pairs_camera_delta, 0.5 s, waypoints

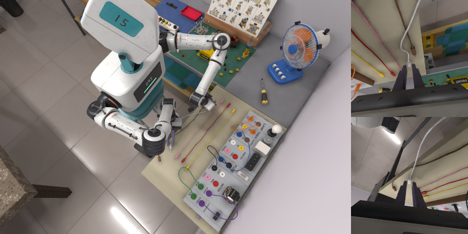R -29 156 1094, 2 85 52, 100 2 -8, 18. L 234 -99 1188, 48 -3 88, -66 -67 34, 18. Base. Camera 1096, -6 -40 -91

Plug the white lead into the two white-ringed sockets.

R: position x=+1 y=+9 z=+14 rotation rx=+0.1 ry=+0.1 rz=-0.1 | L: position x=+4 y=+6 z=+16 rotation rx=+0.0 ry=-0.1 rz=-0.3
